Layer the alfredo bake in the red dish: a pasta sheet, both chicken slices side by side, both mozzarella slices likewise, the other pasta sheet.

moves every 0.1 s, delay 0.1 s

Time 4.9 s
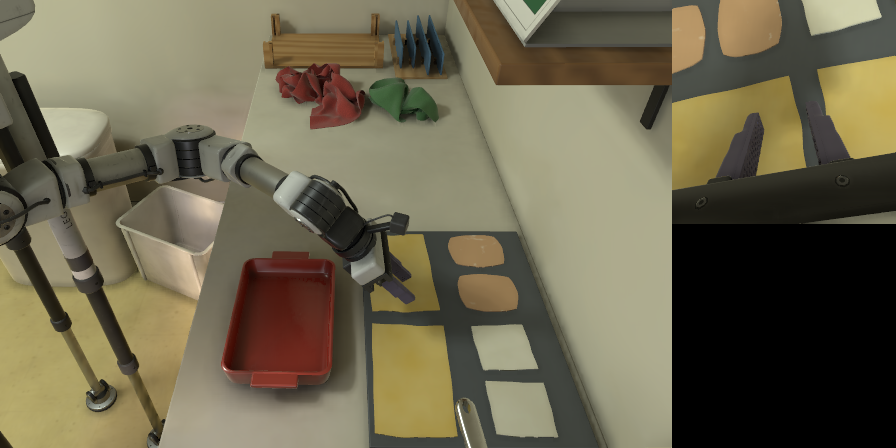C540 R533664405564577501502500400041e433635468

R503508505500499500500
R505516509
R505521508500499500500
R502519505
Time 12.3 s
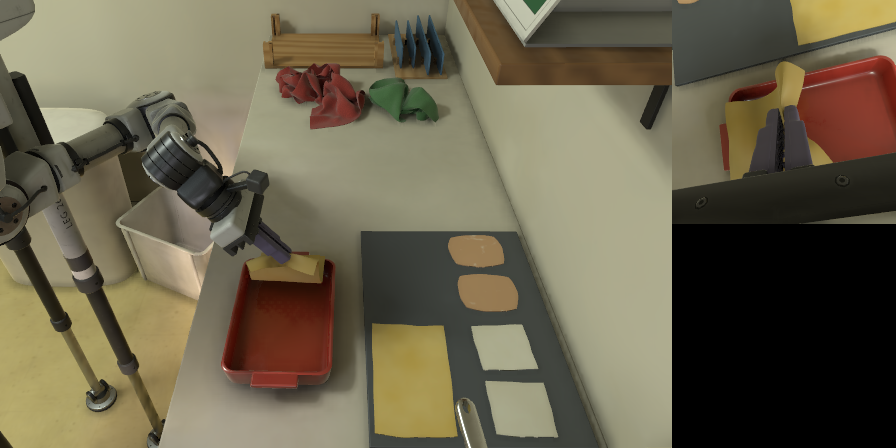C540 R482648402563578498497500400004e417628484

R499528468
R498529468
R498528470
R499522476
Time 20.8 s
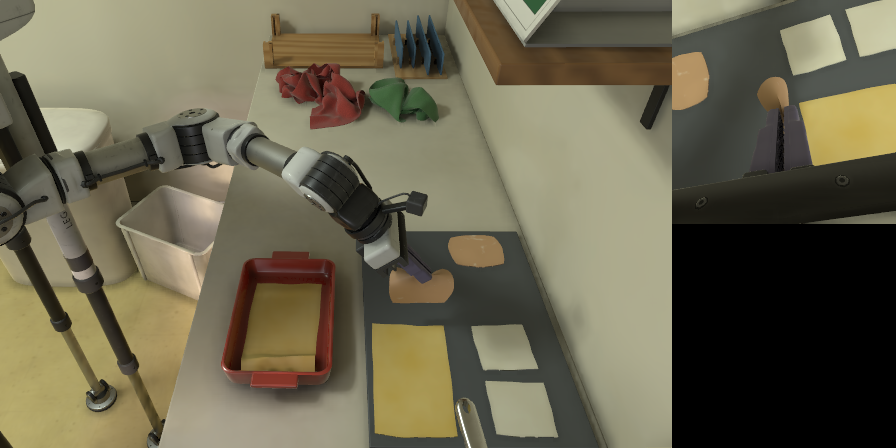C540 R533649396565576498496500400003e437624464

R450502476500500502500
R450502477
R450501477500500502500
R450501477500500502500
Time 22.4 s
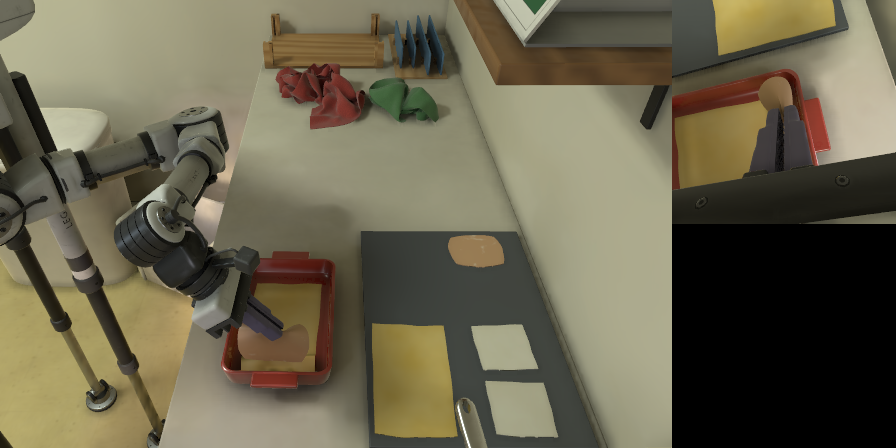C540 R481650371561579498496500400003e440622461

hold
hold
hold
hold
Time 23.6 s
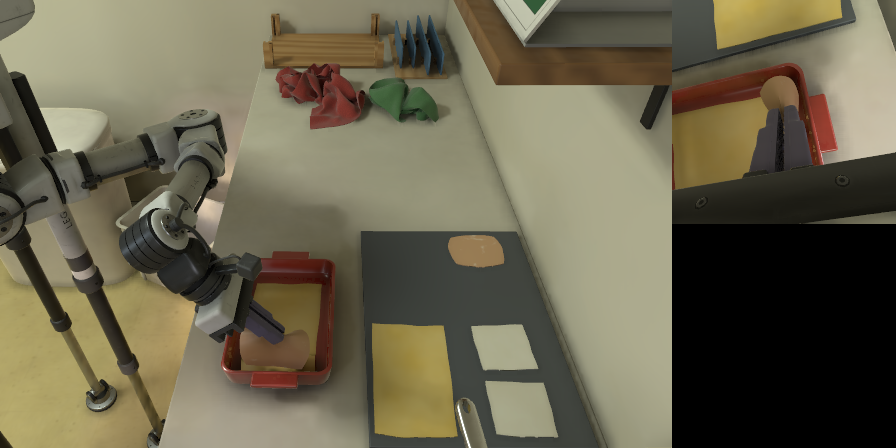C540 R481657374561579498497500400003e438626464

R500520520
R500517521
R501514519
R500513515500500501537
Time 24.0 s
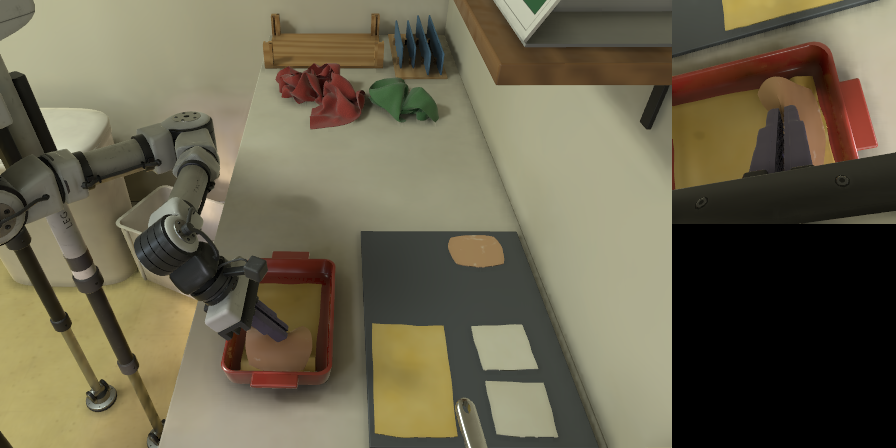C540 R482665382561579498497500400003e431630472

R500508508
R500503503
hold
hold
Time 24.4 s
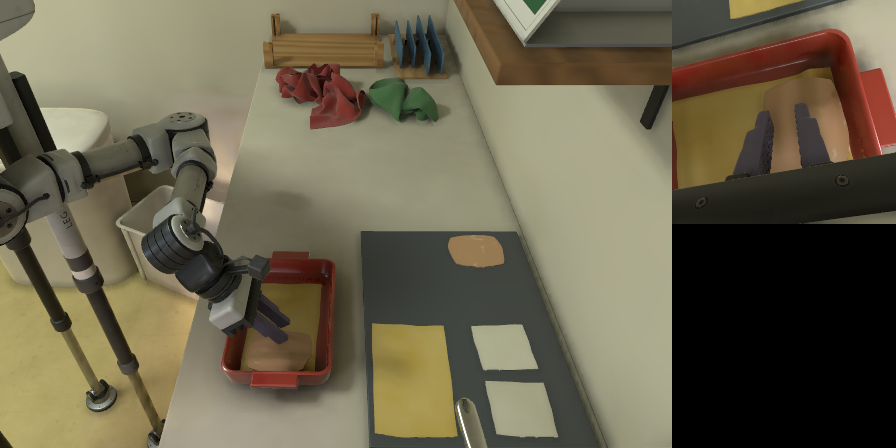C540 R482667385560580498497500400036e429632474

hold
hold
hold
R497489500
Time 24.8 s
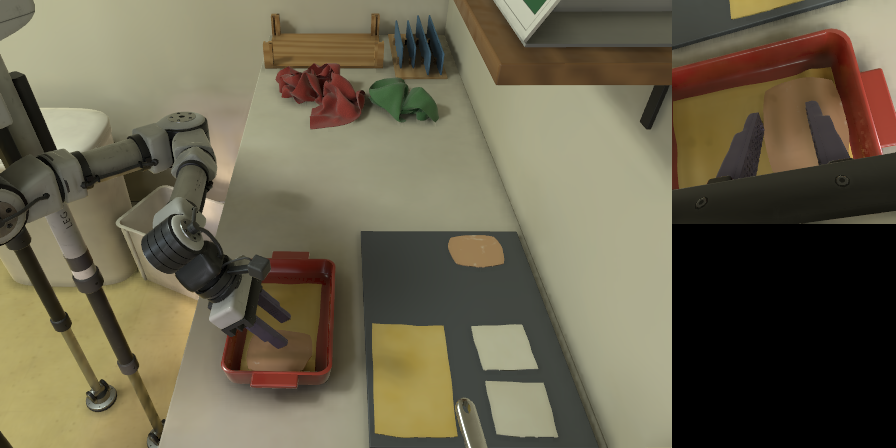C540 R482667385560580498497500400040e429631474

R496478502
R502469507500500499500
R513467513500499499500
R528477519500499499500
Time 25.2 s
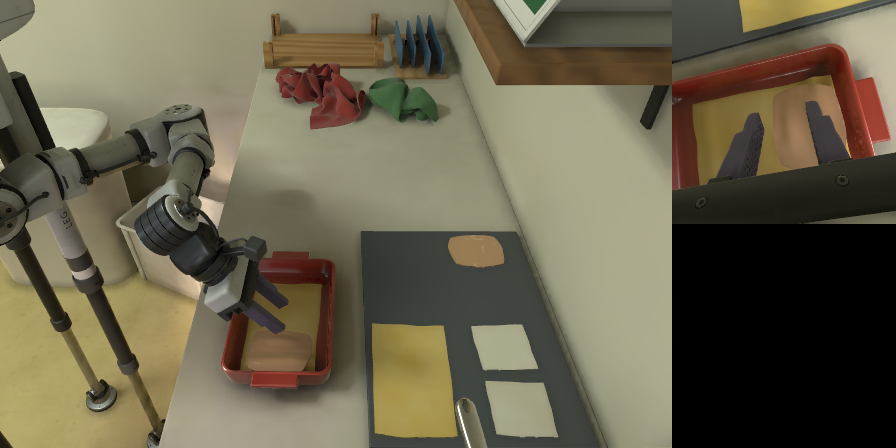C540 R483655387561579499498500400040e428626475

R540492522
R547501524500499499500
R548503525
R547503524500500498500
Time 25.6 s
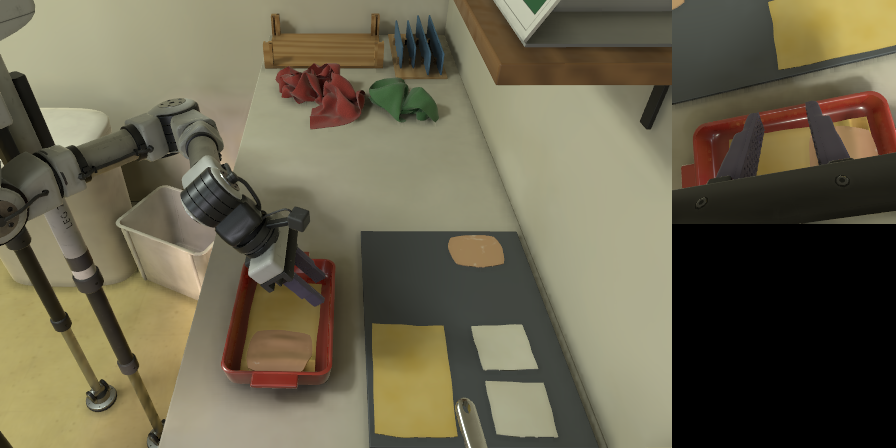C540 R501653397562579499499500400040e426626477

R547503524500500498500
R547503524500499498500
R548503524
R548503524500500498500
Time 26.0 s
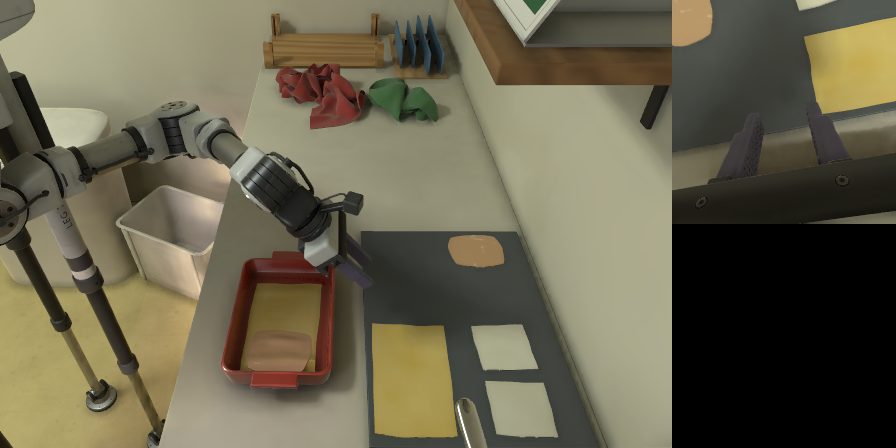C540 R520655407563578500500500400040e427627476

R548503525500500498500
R547503524500499498500
R547502524500499498500
R548502524
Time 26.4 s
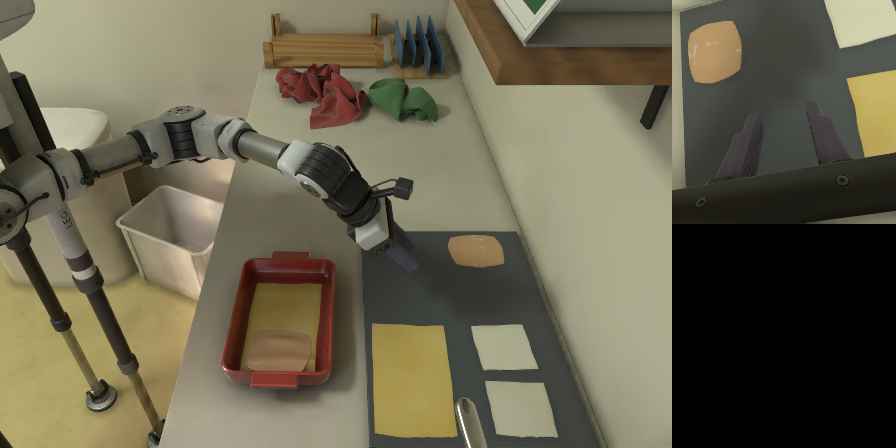C540 R540656418564577500501500400040e431628472

R548503524500499498497
R548504523
R547505523500500498500
R544509522500500498500
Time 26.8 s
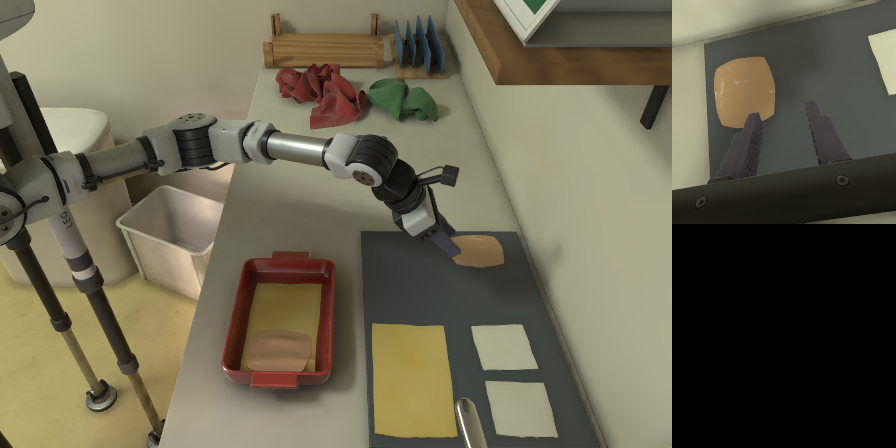C540 R559657428565576500501500400037e438627463

R539514521
R530515515
R520512510
R510507504
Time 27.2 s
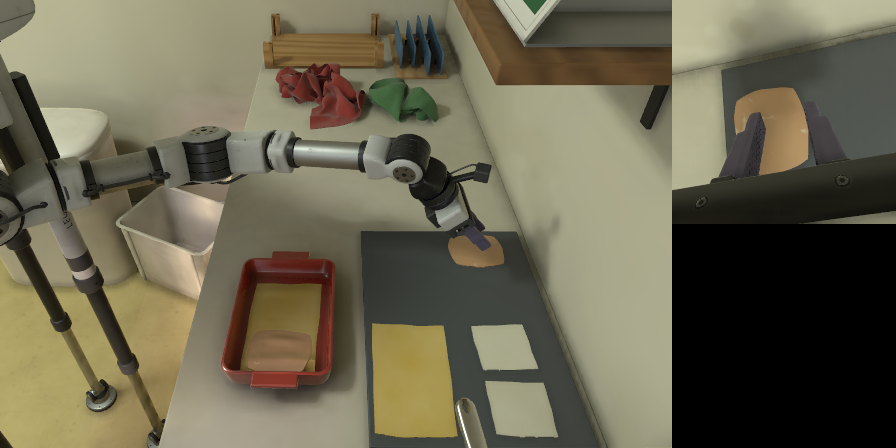C540 R572663435566575501501499400037e445628452

hold
hold
hold
R500509500
R500517500500499500500
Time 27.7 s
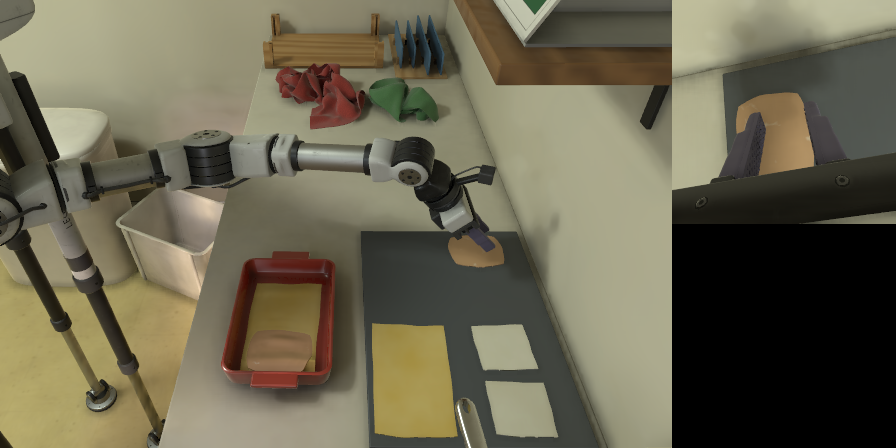C540 R573663436567575501501500400037e445629452

R500522500
R500519499
R499516500
R500513500500499500492
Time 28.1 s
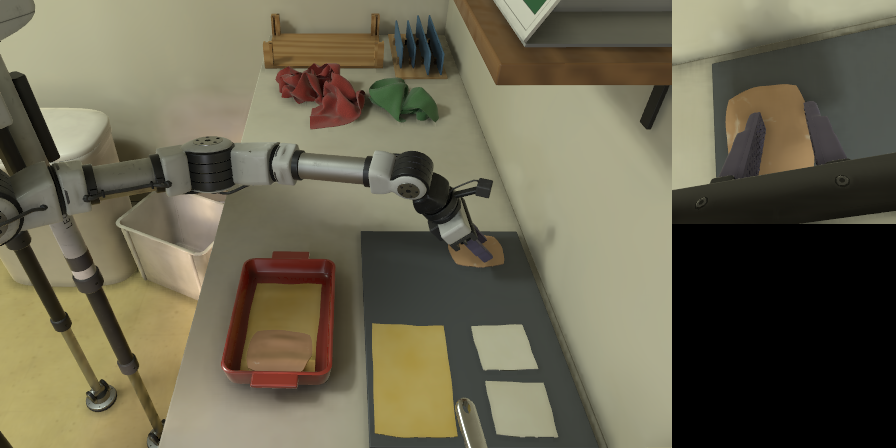C540 R573672436566575501502500400037e445633451

R500508500
R500505500500500500490
hold
R500506500
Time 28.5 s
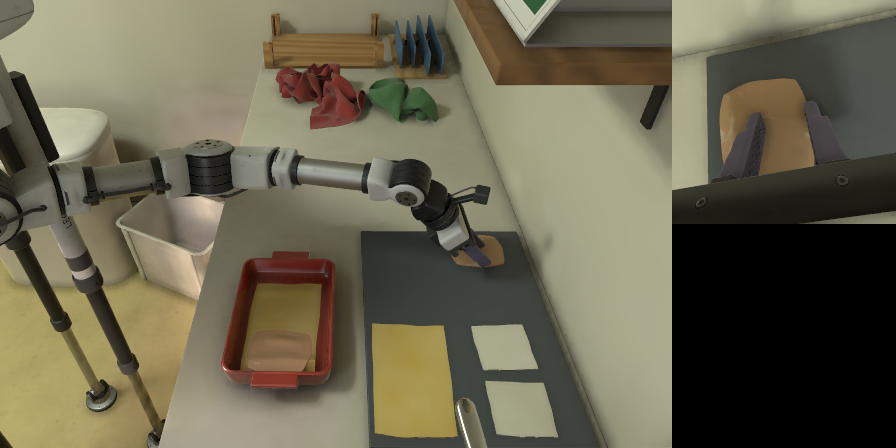C540 R573673436567574502503500400030e445634452

R500505499500500501490
R500505499500500501490
R500504499500500501491
R500504499500500501491
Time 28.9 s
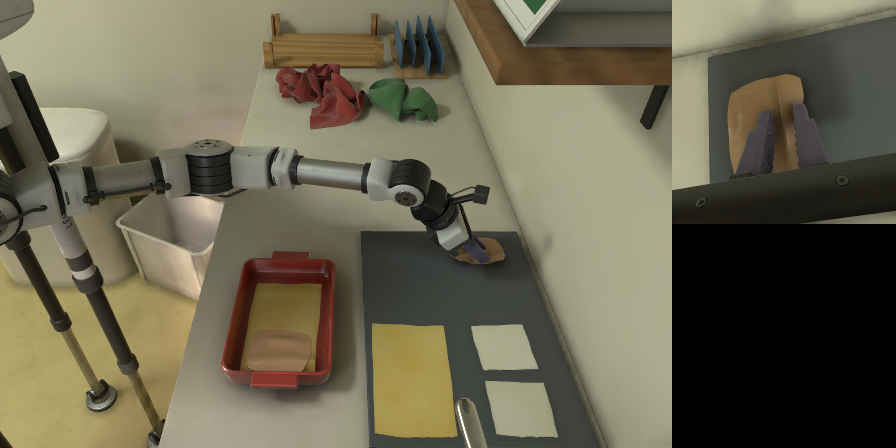C540 R573673436567574502503500400018e445634452

R500504499500500501491
hold
R500504499499500501495
R500504499499500501495
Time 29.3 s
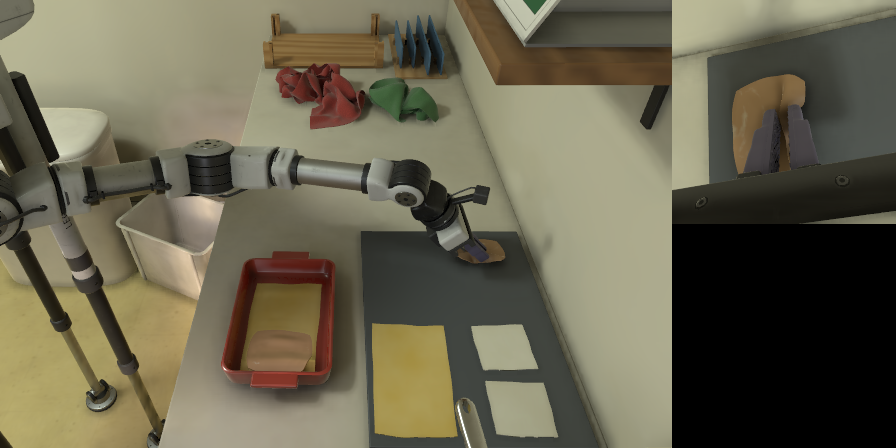C540 R573673436567574502503500400003e445634452

hold
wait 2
R500492502
R500479504
R500461507
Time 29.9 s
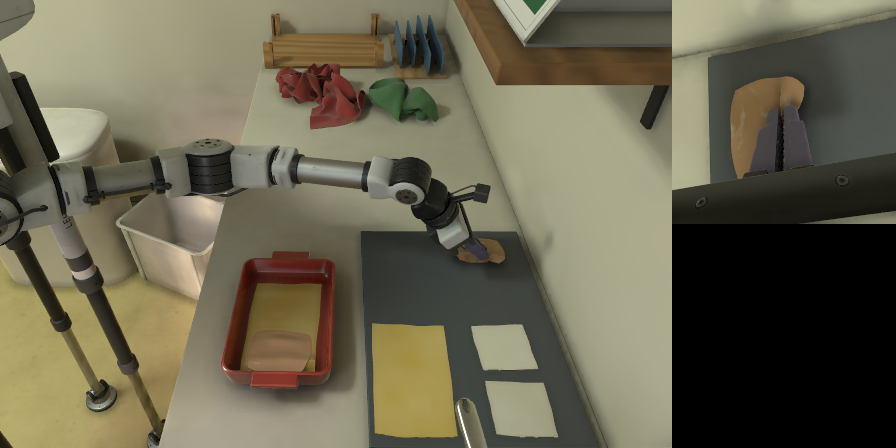C540 R573670436567574502503500400003e445632452

R496453507
R485453504
R471462500500501501500
R458478496
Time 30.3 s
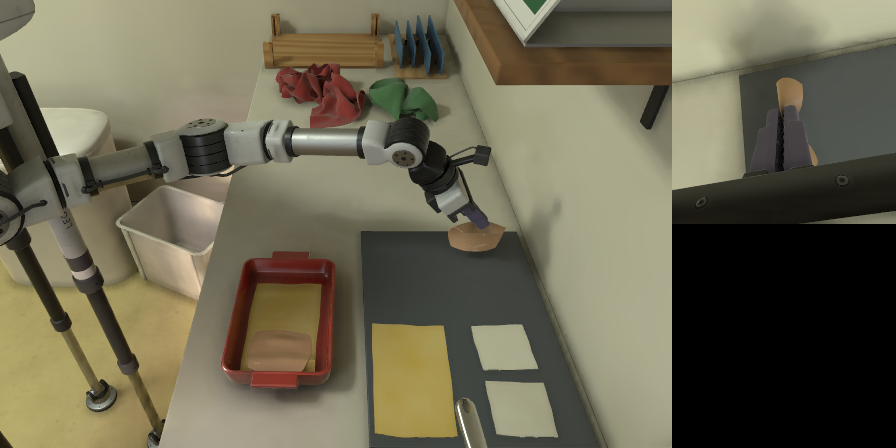C540 R567652438566575502503500400003e441624459

R450491491500501502500
R446500488
R445502488500501502500
R445503488500501502500e471509528
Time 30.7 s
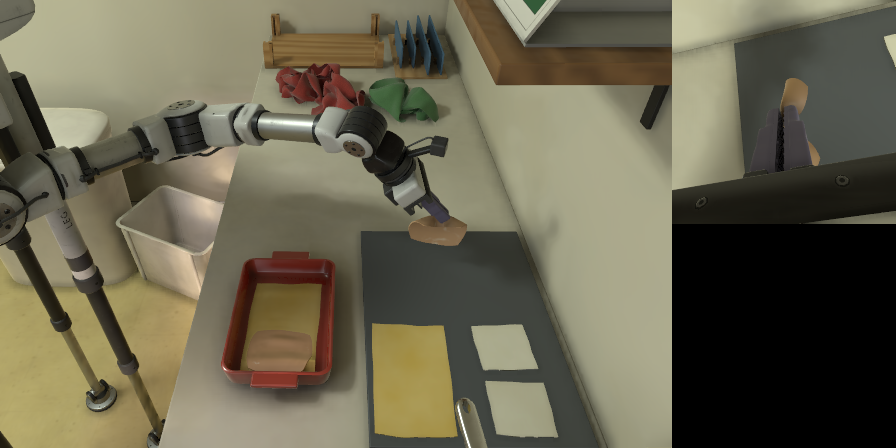C540 R545649434565576501502500400003e429624474

R445502488500501502500
R445502488499501502500
R445502488499501503500
R445502488
